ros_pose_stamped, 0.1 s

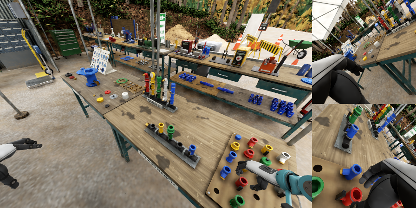R 267 -416 70, 0 0 -100, 98 18 0, 42, tips 15 19 124, 24 75 126, 6 76 125. L 373 389 229, 26 -2 -97, -96 10 -26, 96, tips 15 12 123, 21 -106 124, 4 -106 125. Base. Head -8 38. Camera 134 -12 620, 78 -11 -61, -14 -99 0
right_pose: {position: {x: 0.2674, y: -0.4164, z: 0.0701}, orientation: {x: -0.641, y: -0.767, z: 0.000, w: 0.003}}
right_gripper: {position: 0.0418}
right_thumb: {thumb_x: 0.0148, thumb_y: 0.0187, thumb_z: 0.1245}
right_index: {index_x: 0.0238, index_y: 0.0754, index_z: 0.1256}
right_middle: {middle_x: 0.0065, middle_y: 0.0757, middle_z: 0.1250}
left_pose: {position: {x: 0.3729, y: 0.3892, z: 0.2292}, orientation: {x: -0.664, y: 0.736, z: -0.096, w: 0.089}}
left_gripper: {position: 0.0960}
left_thumb: {thumb_x: 0.0152, thumb_y: 0.0120, thumb_z: 0.1231}
left_index: {index_x: 0.0212, index_y: -0.1057, index_z: 0.1242}
left_middle: {middle_x: 0.0041, middle_y: -0.1062, middle_z: 0.1253}
base: {forward: 0.0000, left: 0.0000, turn_left: 0.000}
head: {pan: -0.139, tilt: 0.661}

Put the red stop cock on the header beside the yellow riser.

right_pose: {position: {x: 0.2682, y: -0.4163, z: 0.0513}, orientation: {x: -0.641, y: -0.767, z: 0.000, w: 0.002}}
right_gripper: {position: 0.0358}
right_thumb: {thumb_x: 0.0148, thumb_y: 0.0227, thumb_z: 0.1245}
right_index: {index_x: 0.0238, index_y: 0.0709, index_z: 0.1256}
right_middle: {middle_x: 0.0065, middle_y: 0.0727, middle_z: 0.1250}
left_pose: {position: {x: 0.3730, y: 0.3893, z: 0.2292}, orientation: {x: -0.664, y: 0.736, z: -0.096, w: 0.089}}
base: {forward: 0.0000, left: 0.0001, turn_left: 0.000}
head: {pan: -0.138, tilt: 0.661}
